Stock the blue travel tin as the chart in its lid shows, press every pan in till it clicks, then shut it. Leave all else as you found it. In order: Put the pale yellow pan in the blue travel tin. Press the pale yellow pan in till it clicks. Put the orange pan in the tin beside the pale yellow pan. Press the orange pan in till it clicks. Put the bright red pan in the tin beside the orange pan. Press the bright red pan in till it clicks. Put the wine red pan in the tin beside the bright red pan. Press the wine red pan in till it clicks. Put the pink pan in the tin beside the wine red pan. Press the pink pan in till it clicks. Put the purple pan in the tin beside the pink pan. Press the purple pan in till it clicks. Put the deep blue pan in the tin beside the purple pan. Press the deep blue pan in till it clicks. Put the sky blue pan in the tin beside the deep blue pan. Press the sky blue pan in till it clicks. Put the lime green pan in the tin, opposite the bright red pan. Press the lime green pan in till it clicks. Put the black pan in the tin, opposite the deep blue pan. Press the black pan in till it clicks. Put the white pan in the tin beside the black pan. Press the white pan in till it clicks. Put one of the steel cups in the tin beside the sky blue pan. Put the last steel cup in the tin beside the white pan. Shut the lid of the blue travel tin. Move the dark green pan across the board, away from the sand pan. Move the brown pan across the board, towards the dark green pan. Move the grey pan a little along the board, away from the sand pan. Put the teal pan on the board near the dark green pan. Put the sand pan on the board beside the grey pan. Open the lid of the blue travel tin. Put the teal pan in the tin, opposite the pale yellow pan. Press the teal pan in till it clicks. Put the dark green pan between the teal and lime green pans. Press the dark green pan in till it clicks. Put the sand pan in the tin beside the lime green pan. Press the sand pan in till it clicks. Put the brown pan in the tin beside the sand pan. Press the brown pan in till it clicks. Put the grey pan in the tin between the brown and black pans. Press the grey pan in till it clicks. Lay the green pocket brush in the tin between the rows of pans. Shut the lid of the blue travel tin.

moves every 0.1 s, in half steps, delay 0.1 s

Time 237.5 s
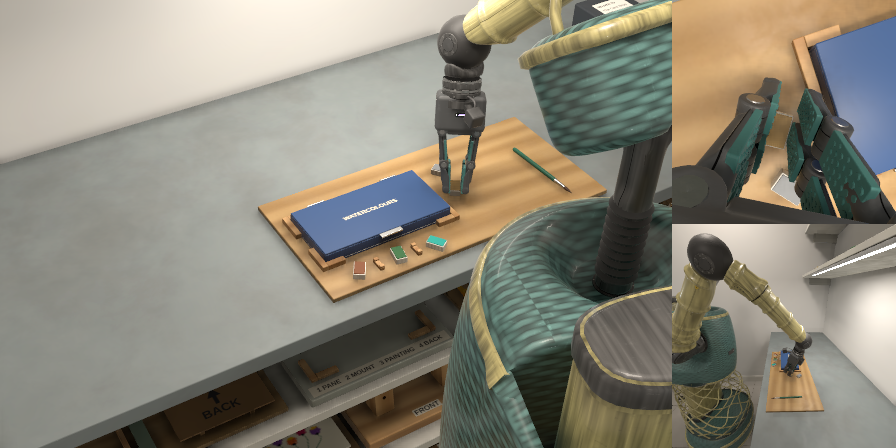C540 R553753583497594466400500509018e626618551

hold
R500502500
hold
R500500500
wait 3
R500500500500500500510
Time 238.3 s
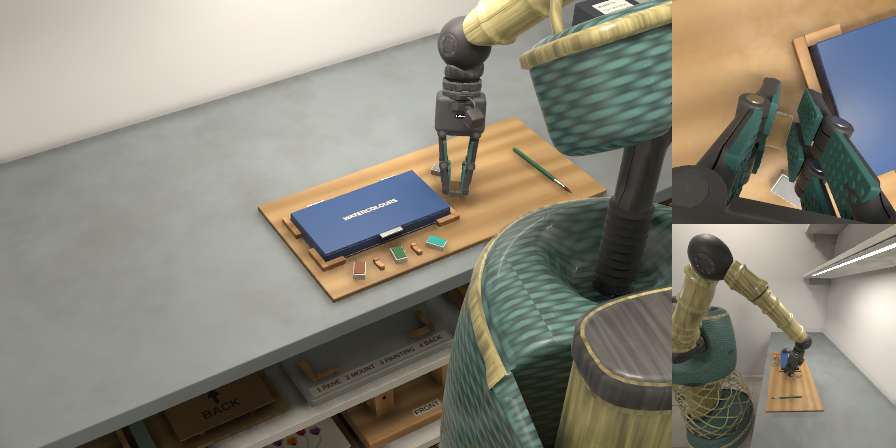C540 R553753583497594466400500509018e626618551

R500500500500500500507
hold
hold
hold
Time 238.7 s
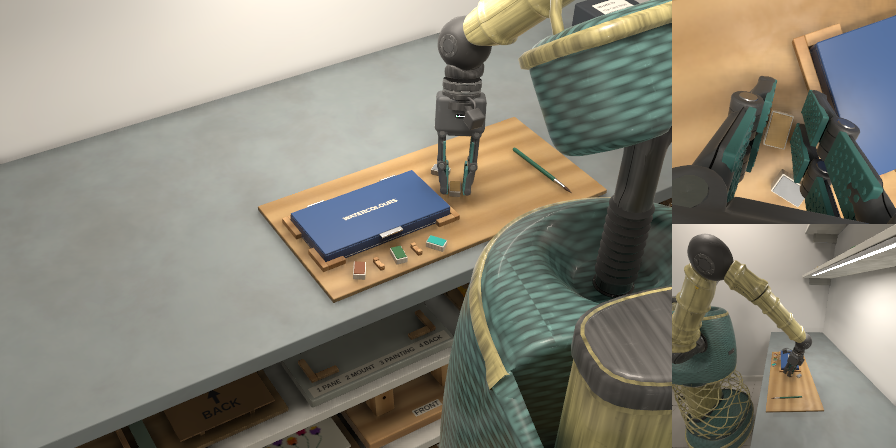C540 R553753583497594466400500509025e626618551

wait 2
R500494500
R500486500
R498470499
R496458495502498501500
R485456478506492499500
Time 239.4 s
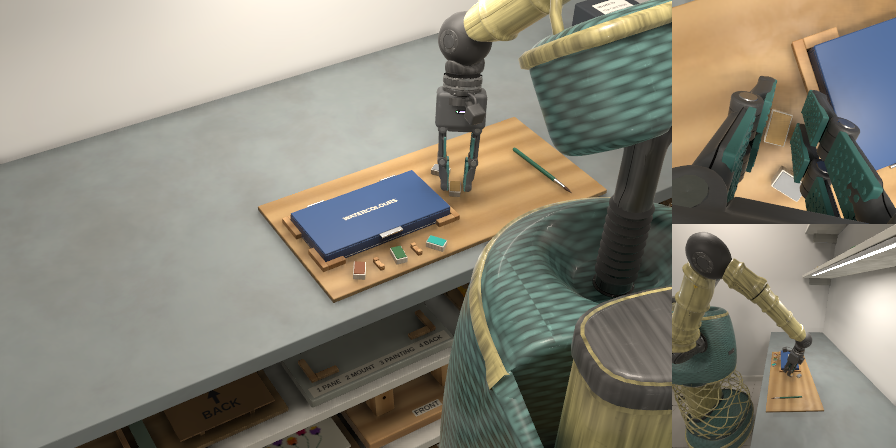C540 R553747583497594466400500509025e628615548

R473464461508484498500
R463476447513476499500
R459486439516470501523
R457494438518468502500e465470455
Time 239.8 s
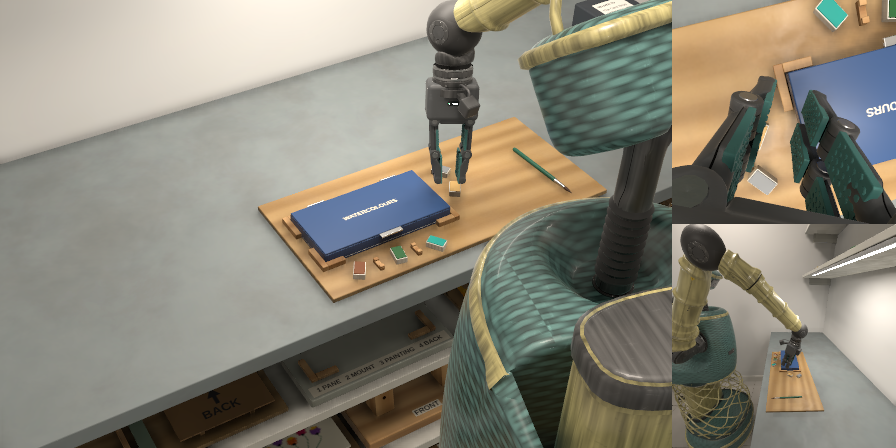C540 R547742574501596473400500495025e621607538

R457498438518468502500e465474458
R458500441517468504500
R458500441518468505500
R456504435517468507500
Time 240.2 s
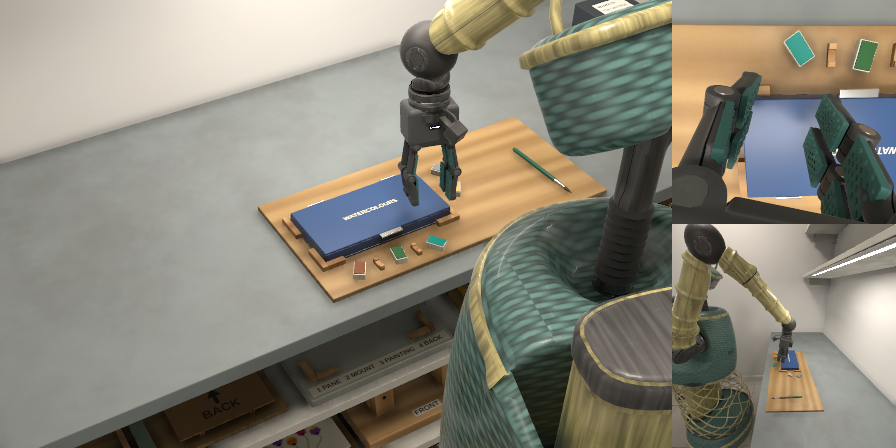C540 R538742561504599488404500471048e613602528

R456506435514470507500
R462516446512476508500
R472522460508484506500
R484516477503492502500
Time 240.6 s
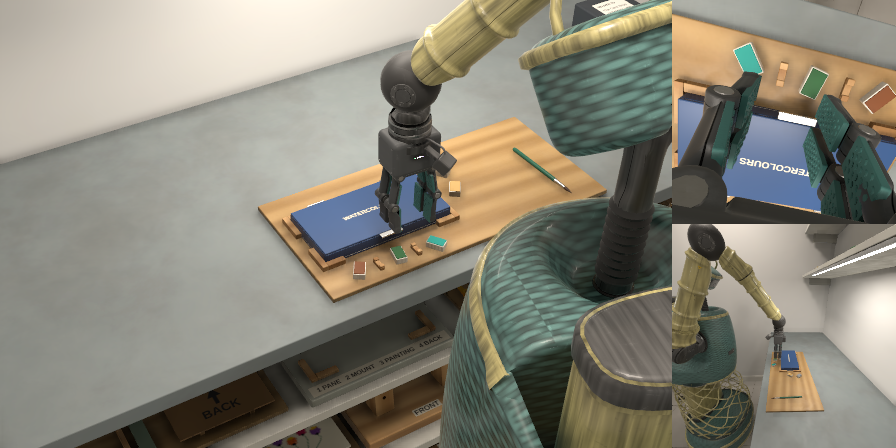C540 R529744548501600499412500453048e604599520

hold
hold
hold
R500512500
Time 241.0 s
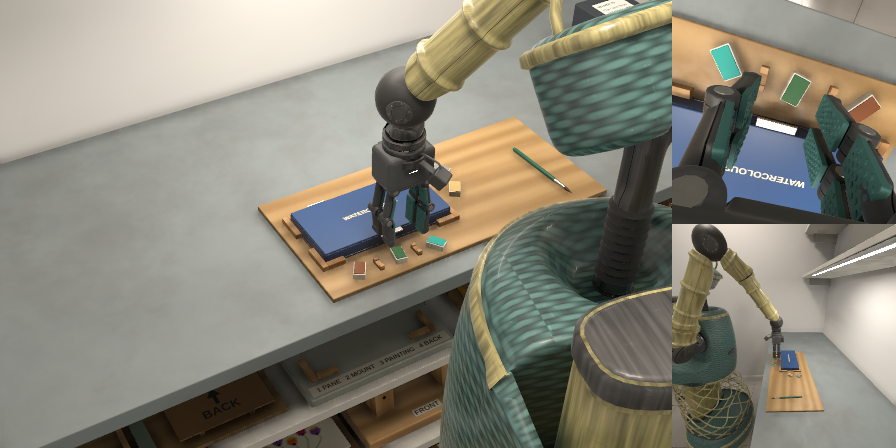C540 R528746546500600500413500451048e604599520

R500524500
R500526500e486510514
R500520500
R500514500
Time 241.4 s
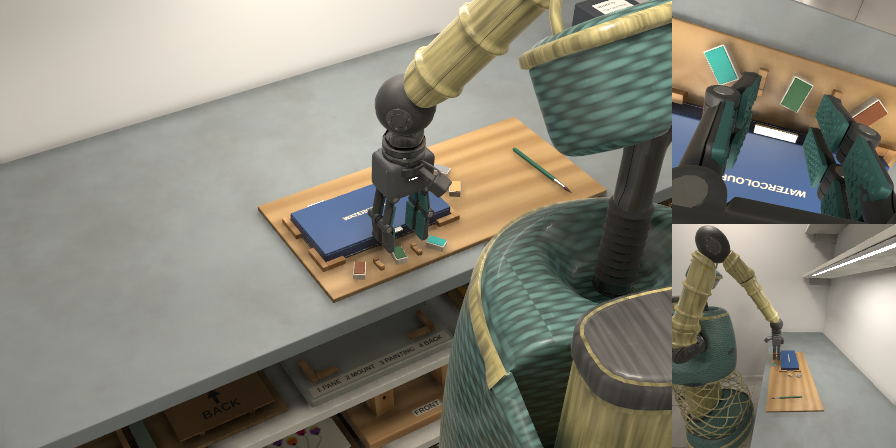C540 R528750546500600500413500451048e601601522

R500508500
hold
hold
R500500500500500500489
